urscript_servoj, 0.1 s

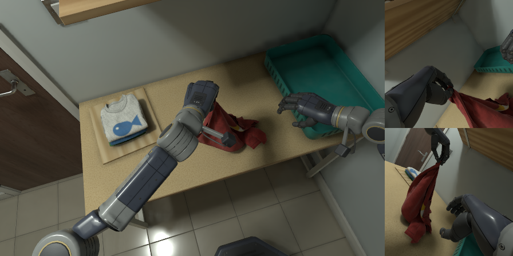R joints 68 60 -63 106 78 -58 -13, 537 -210 1021, 36 27 -89, 72 52 45, 49, tips 15 15 124, 21 79 125, 4 79 125, -13 80 121, -28 81 109. L joints 36 100 -81 91 65 -38 38, 617 17 1115, 42 -27 -87, -71 49 -50, 0, tips 15 -47 121, 21 -59 125, 4 -57 125, -12 -54 121, -27 -56 109. Torso joints 531. Base. Camera 243 125 1687, 46 -5 -88, -26 -96 -9
servoj([1.1815, 1.0502, -1.0980, 1.8460, 1.3539, -1.0179, -0.2196]) # right
rq_move(125) # right
set_thumb([0.015, 0.015, 0.124]) # right
set_index([0.021, 0.079, 0.125]) # right
set_middle([0.004, 0.079, 0.125]) # right
set_ring([-0.013, 0.080, 0.121]) # right
set_little([-0.028, 0.081, 0.109]) # right
servoj([0.6308, 1.7472, -1.4223, 1.5949, 1.1338, -0.6718, 0.6551]) # left
rq_move(255) # left
set_thumb([0.015, -0.047, 0.121]) # left
set_index([0.021, -0.059, 0.125]) # left
set_middle([0.004, -0.057, 0.125]) # left
set_ring([-0.012, -0.054, 0.121]) # left
set_little([-0.027, -0.056, 0.109]) # left
set_torso([0.531])
set_base([0.000, 0.000, 0.0000])

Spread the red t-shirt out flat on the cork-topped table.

servoj([1.1881, 1.0342, -1.0873, 1.8355, 1.3959, -1.0093, -0.2817]) # right
rq_move(122) # right
set_thumb([0.015, 0.014, 0.124]) # right
set_index([0.021, 0.080, 0.125]) # right
set_little([-0.028, 0.082, 0.109]) # right
servoj([0.6171, 1.7809, -1.3923, 1.6294, 0.9909, -0.7426, 0.8514]) # left
rq_move(254) # left
set_thumb([0.018, -0.062, 0.114]) # left
set_index([0.020, -0.047, 0.121]) # left
set_middle([0.005, -0.053, 0.123]) # left
set_torso([0.529])
